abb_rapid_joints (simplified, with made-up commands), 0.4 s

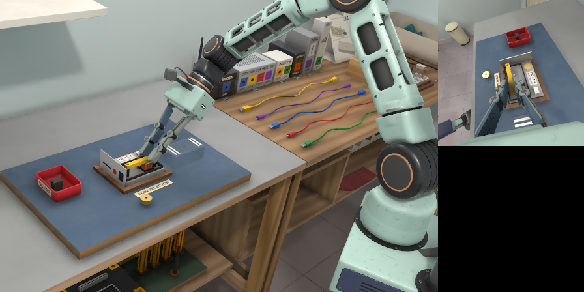R joints 33 38 21 100 39 48 66, 581 21 89, 23 61 -76, 94 -35 1, 17. Torso joints 286. Camera 83 977 757, 29 -81 -50, -90 -41 15
MoveAbsJ [32.7,38.3,20.7,99.6,39.4,48.0,65.5], v10, fine, tool0;
g_MoveTo 17.1;
Set_torso [286.0];

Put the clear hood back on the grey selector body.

MoveAbsJ [32.7,37.6,20.6,99.5,39.4,48.6,66.0], v20, fine, tool0;
g_MoveTo 25.4;
